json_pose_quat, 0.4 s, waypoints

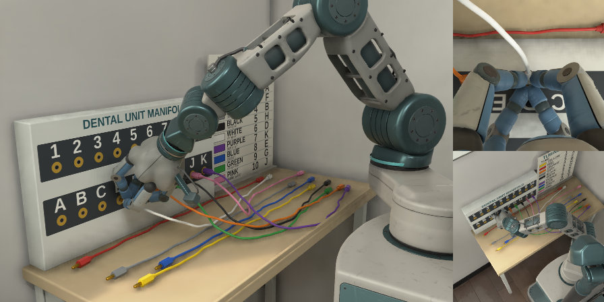R 596 161 920, 71 0 -70, 50 70 50, 4, tips 0 -15 155, 16 0 156, 0 8 152, -9 0 152. Camera -70 745 1212, 58 -79 -23, -81 -59 -1
{"arm": {"position": [0.596, 0.161, 0.920], "rotation": [0.355, 0.356, 0.852, 0.147], "gripper": 0.004, "thumb": [0.000, -0.015, 0.155], "index": [0.016, 0.000, 0.156], "middle": [0.000, 0.008, 0.152], "ring": [-0.009, 0.000, 0.152]}}

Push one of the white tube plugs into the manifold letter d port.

{"arm": {"position": [0.608, 0.160, 0.923], "gripper": 0.000, "thumb": [0.000, 0.004, 0.144], "index": [-0.015, 0.000, 0.134], "middle": [0.000, -0.014, 0.136], "ring": [0.013, 0.000, 0.136]}}
